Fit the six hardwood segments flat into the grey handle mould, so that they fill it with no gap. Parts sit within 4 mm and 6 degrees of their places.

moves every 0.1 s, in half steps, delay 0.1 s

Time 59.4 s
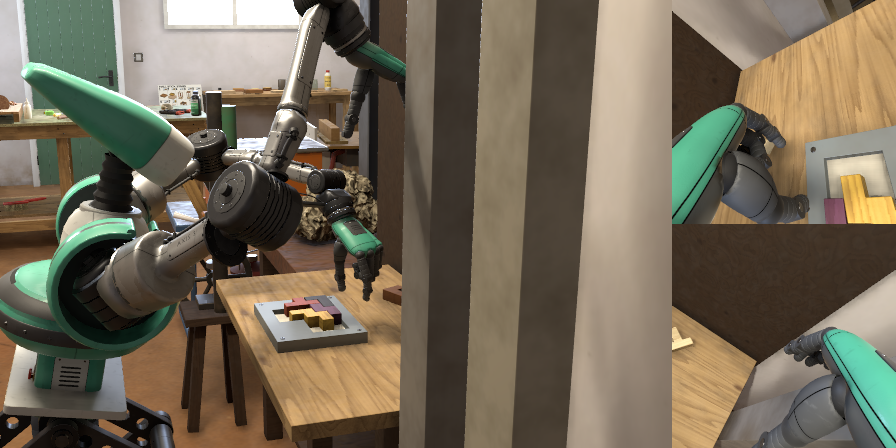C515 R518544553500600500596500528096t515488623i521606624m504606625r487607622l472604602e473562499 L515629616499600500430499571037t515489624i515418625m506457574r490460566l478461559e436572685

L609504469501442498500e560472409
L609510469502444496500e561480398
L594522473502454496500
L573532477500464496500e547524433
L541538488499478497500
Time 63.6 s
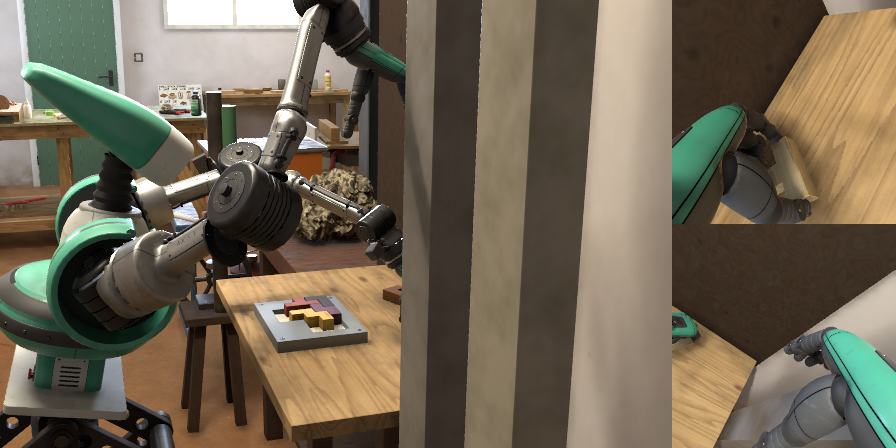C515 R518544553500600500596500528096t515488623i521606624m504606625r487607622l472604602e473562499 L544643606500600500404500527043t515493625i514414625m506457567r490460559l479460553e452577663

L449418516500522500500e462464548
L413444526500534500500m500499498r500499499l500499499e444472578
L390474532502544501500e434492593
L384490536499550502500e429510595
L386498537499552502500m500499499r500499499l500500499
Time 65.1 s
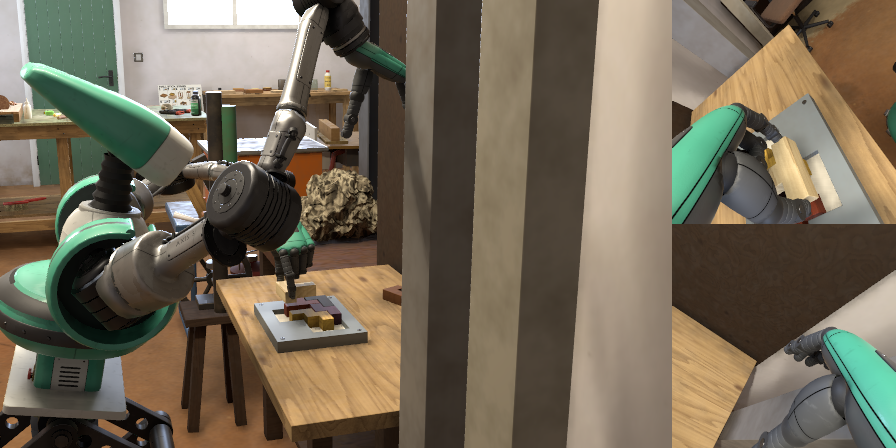C515 R518544553500600500596500528096t515488623i521606624m504606625r487607622l472604602e473562499 L474632628501600500471500596044t515493625i514414625m506455563r490457556l478458551e406588706

L498510499499502502500
hold
hold
hold
L498500499
L497502501502500501500t501460492
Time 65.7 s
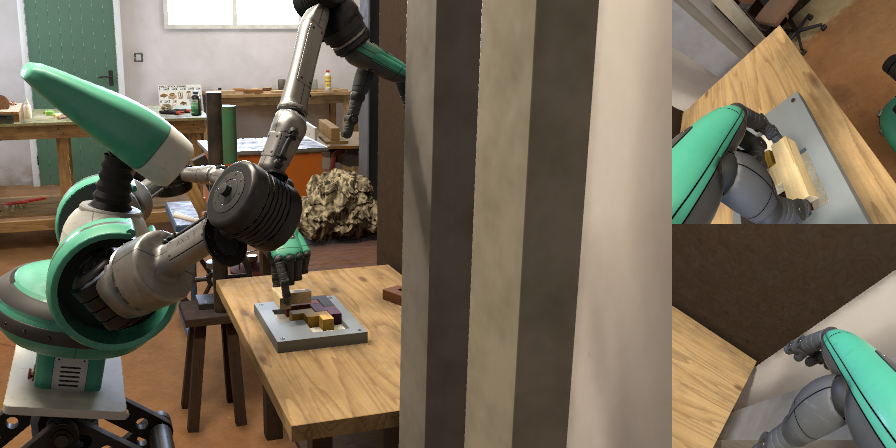C515 R518544553500600500596500528096t515488623i521606624m504606625r487607622l472604602e473562499 L473634628500600500472500596044t515493625i514414625m506455563r490457556l478458551e406588707

L497504501
L499506502
L499510502
L499512502
L500512500
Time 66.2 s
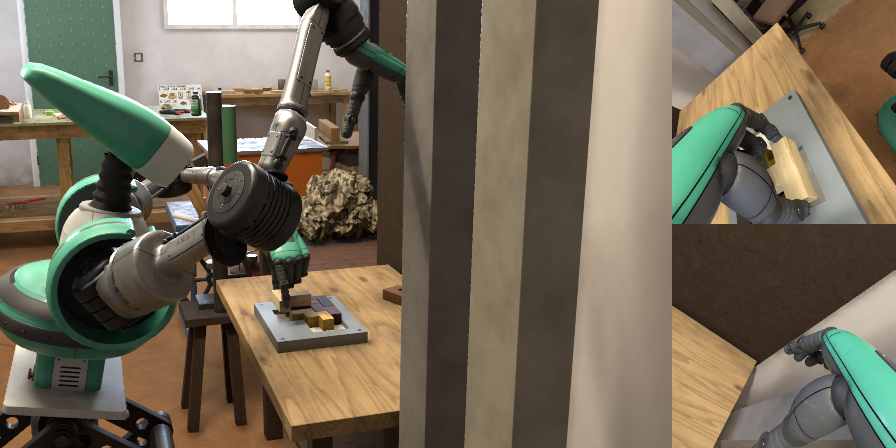C515 R518544553500600500596500528096t515488623i521606624m504606625r487607622l472604602e473562499 L473637629499600501472499596044t514493625i514414625m506455563r490457556l478458551e406589707

L500510500
L503510499508502502500
L504510497514504504500
L504510497512502503500
L501510498
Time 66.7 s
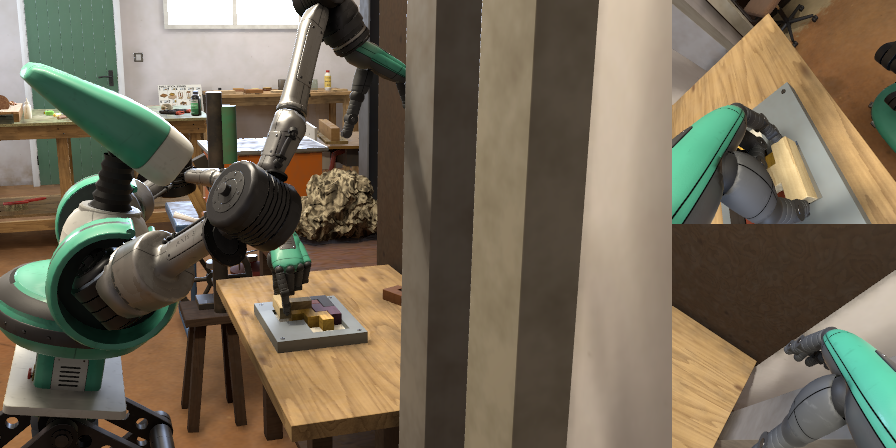C515 R518544553500600500596500528096t515488623i521606624m504606625r487607622l472604602e473562499 L474640629498600507473492596044t514493625i514414625m506455563r490457556l478458551e409588706

L499508497
L500506496
L501504498496500498500
L499506502493500497500
L498508504490500498500
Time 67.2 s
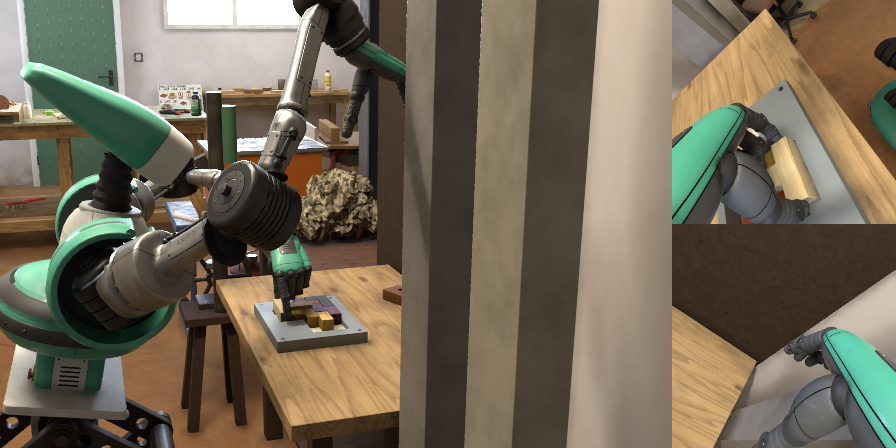C515 R518544553500600500596500528096t515488623i521606624m504606625r487607622l472604602e473562499 L474642628499600505473495596044t514493625i514414625m506455563r490457556l478458551e409589706

L497508505490502498500
L500506504
L499504502
hold
hold
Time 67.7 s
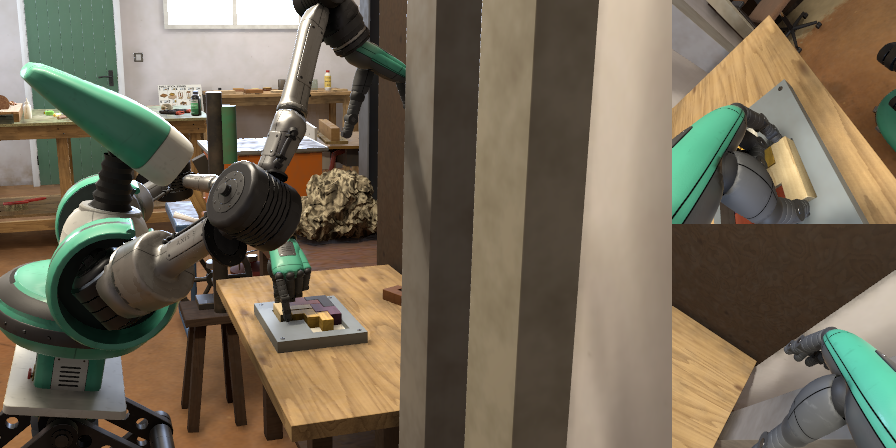C515 R518544553500600500596500528096t515488623i521606624m504606625r487607622l472604602e473562499 L474643629500600501474499596044t514493625i514414625m506455563r490457556l478458551e407591707

hold
Lt502477498i503523498
Lt500498500i500502500
Lt500501500i500499500
Lt500501500i499499500
Lt500502500i500499500
Lt500502500i500498500
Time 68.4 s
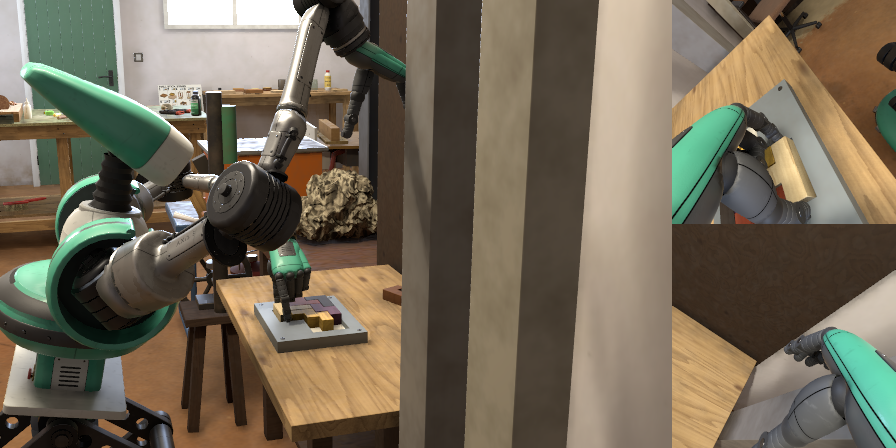C515 R518544553500600500596500528096t515488623i521606624m504606625r487607622l472604602e473562499 L474643629500600501474499596048t514496625i514411625m506455563r490457556l478458551e407591707

Lt500507500i500493500m500501504r500501502l500501501
Lt501505500i501493500m500501506r500502506l501502505
Lm500500506r500501504l501501504
Li501500500m500500506r501502504l500500504
Li500502500m500501505r500501505l500501504
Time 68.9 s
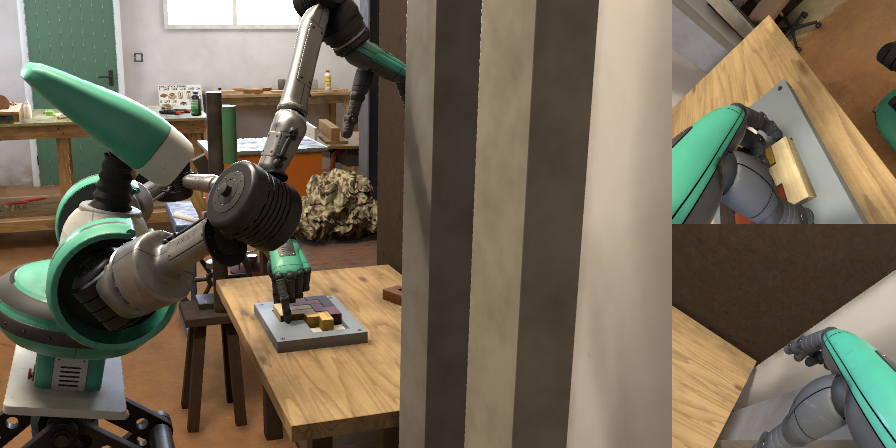C515 R518544553500600500596500528096t515488623i521606624m504606625r487607622l472604602e473562499 L474643629500600501474499596057t515501625i515404625m506456570r490459561l478460555e407591707

L500496500m500501504l501501504
L500492500r500499503
L500488500
L498480499m500500501r500500501l500500501
L498466499
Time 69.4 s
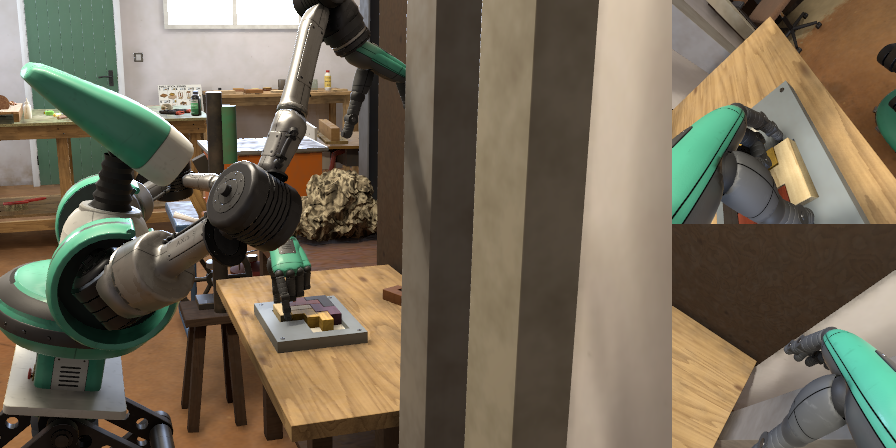C515 R518544553500600500596500528096t515488623i521606624m504606625r487607622l472604602e473562499 L474641629500600501474499596055t515501625i515406625m506457574r490460566l479461559e407591707

L514452509498496499500e502480496
L544440525500492500500
L575442544500488500500
L599466557500484500500
L612490563500480500500e548494483
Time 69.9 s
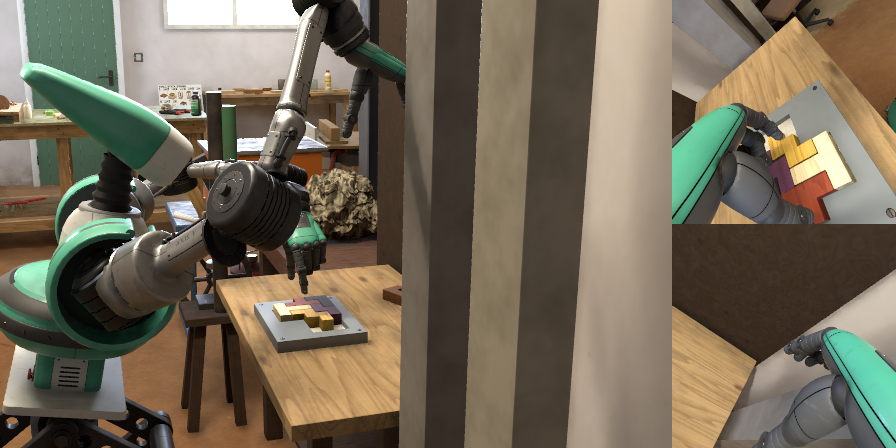C515 R518544553500600500596500528096t515488623i521606624m504606625r487607622l472604602e473562499 L487628637500600500466500594055t515501625i515406625m506457574r490460566l479461560e411587705

L616504568500478500500e555494477
L616506568501476498500e557494473
L615506569501476498500e561498469
L615508569501478498500e569504462
L619512571501478498500e577512452
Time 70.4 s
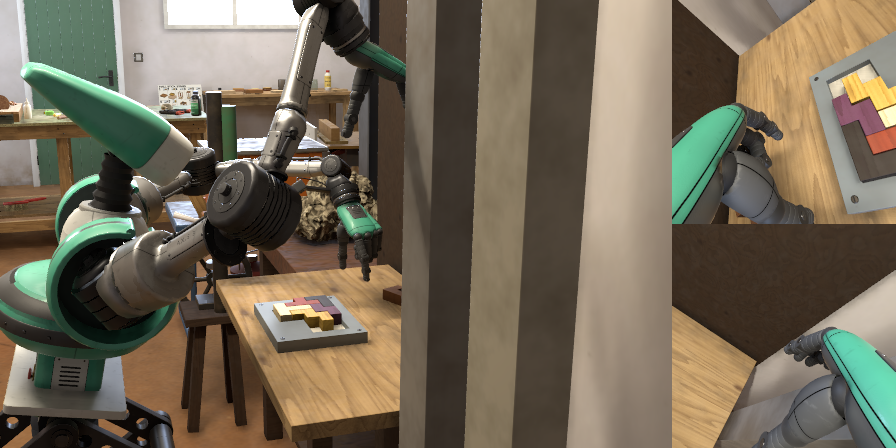C515 R518544553500600500596500528096t515488623i521606624m504606625r487607622l472604602e473562499 L517630653499600500449500586055t515501625i515406625m506457574r490460566l479461560e427586697

L613520566501480498500e576516445
L592532554503484499500
L560536537504490497500
L526534519
L507526508
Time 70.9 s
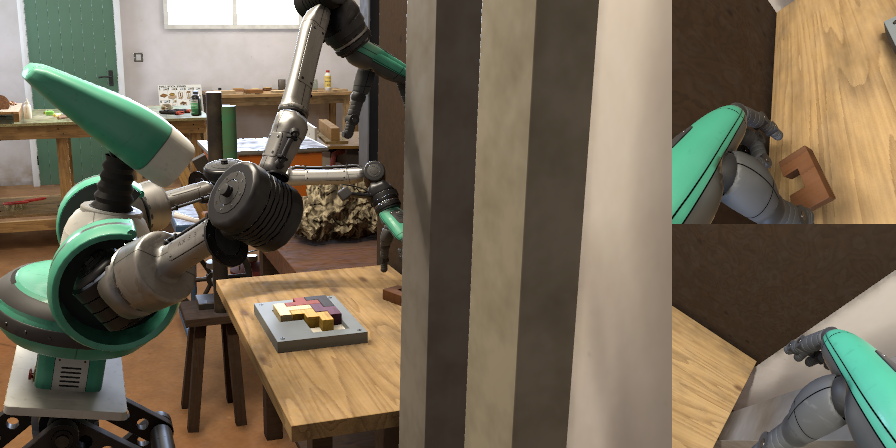C515 R518544553500600500596500528096t515488623i521606624m504606625r487607622l472604602e473562499 L536637665499600500439499579055t515501625i515406625m506457574r490460566l479461560e441591686

L501512503501498498500
hold
hold
hold
L498506499i500499500
L499514497
